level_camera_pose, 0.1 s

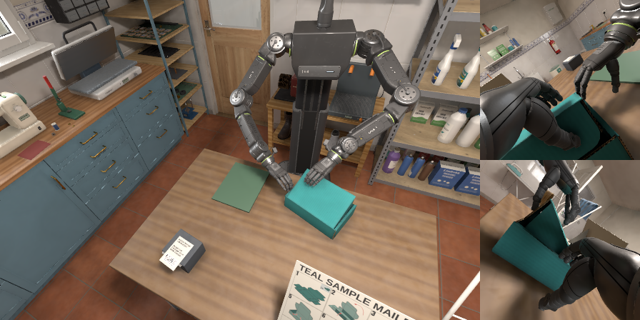R 125 914 716, 26 90 -34, 56 -43 -71, 71, tips 13 -2 105, 17 81 105, 3 81 105, -11 81 103, -23 82 89. L 234 857 697, -38 92 -10, 71 36 61, 61, tips 13 -1 104, 18 -74 106, 3 -74 105, -10 -75 102, -23 -75 92. Base. Camera 1832, -6 71 70, 100 9 0
R531729429526590466556457429071t500500500i500500500m500500500r500500500l500500500 L559714424462592490571536561061t500500500i500500500m500500500r500500500l500500500 B500500500

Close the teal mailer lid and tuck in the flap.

R531731429525591468556460428056i500499501m499491502r500501500 L558715424462592490571536561044t499491500m500501500l500498500
